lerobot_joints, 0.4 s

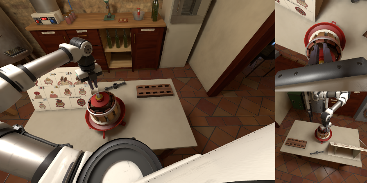R joints -63 107 89 109 76 90 -69, 699 77 252, -3 9 -100, 39 -91 -9, 13. Torso joints 687. Base. Camera 242 -25 693, 60 -21 -77, -33 -95 0
{"j1.pos": -62.7, "j2.pos": 107.0, "j3.pos": 89.2, "j4.pos": 108.7, "j5.pos": 76.0, "j6.pos": 90.2, "j7.pos": -68.9, "grip.pos": 12, "t1.pos": 687.0, "forward.pos": 0.0, "left.pos": 0.0, "turn_left.pos": 0.0}

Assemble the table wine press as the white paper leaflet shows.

{"j1.pos": -46.1, "j2.pos": 102.6, "j3.pos": 99.2, "j4.pos": 90.6, "j5.pos": 77.2, "j6.pos": 83.9, "j7.pos": -105.9, "grip.pos": 52, "t1.pos": 687.0, "forward.pos": -0.1, "left.pos": 0.0, "turn_left.pos": 0.0}
